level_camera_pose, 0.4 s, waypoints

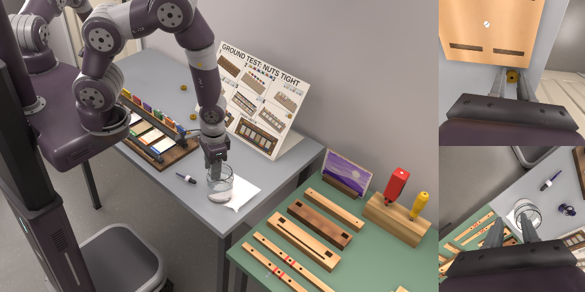R -2 828 800, 0 100 0, -35 0 94, 37. L -511 993 1571, 0 100 0, -67 0 75, 26. Base. Camera 1828, 1 68 74, 100 -2 0
R500707450500600500465500594037 L372748643500600500433500575026 B500500500

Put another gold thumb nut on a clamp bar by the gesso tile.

L372746643500600500433500575016
